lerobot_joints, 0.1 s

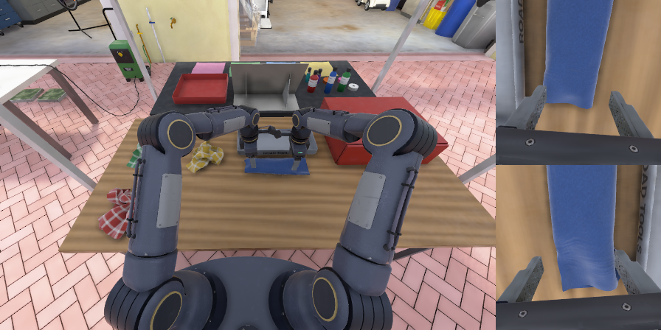R joints 3 48 10 76 -31 61 -70, 571 -200 71, 0 0 -100, 100 0 0, 84. L joints -18 61 8 64 -21 63 -57, 574 -25 78, 0 -12 -99, -100 0 0, 73. Torso joints 466. Base. Head 0 52. Camera 49 -1 693, 62 0 -78, 0 -100 0
{"right_j1.pos": 3.4, "right_j2.pos": 47.8, "right_j3.pos": 9.9, "right_j4.pos": 76.3, "right_j5.pos": -31.4, "right_j6.pos": 61.5, "right_j7.pos": -70.4, "right_grip.pos": 76, "left_j1.pos": -18.2, "left_j2.pos": 60.7, "left_j3.pos": 7.9, "left_j4.pos": 63.5, "left_j5.pos": -21.3, "left_j6.pos": 62.8, "left_j7.pos": -56.5, "left_grip.pos": 67, "t1.pos": 465.5, "forward.pos": 0.0, "left.pos": 0.0, "turn_left.pos": 0.0, "pan.pos": -0.1, "tilt.pos": 51.6}

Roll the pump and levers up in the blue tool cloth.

{"right_j1.pos": 4.3, "right_j2.pos": 48.1, "right_j3.pos": 9.6, "right_j4.pos": 76.8, "right_j5.pos": -31.6, "right_j6.pos": 60.4, "right_j7.pos": -71.0, "right_grip.pos": 76, "left_j1.pos": -23.3, "left_j2.pos": 65.8, "left_j3.pos": 5.4, "left_j4.pos": 57.7, "left_j5.pos": -23.4, "left_j6.pos": 66.9, "left_j7.pos": -52.7, "left_grip.pos": 67, "t1.pos": 465.6, "forward.pos": 0.1, "left.pos": 0.1, "turn_left.pos": 0.0, "pan.pos": -0.1, "tilt.pos": 51.5}
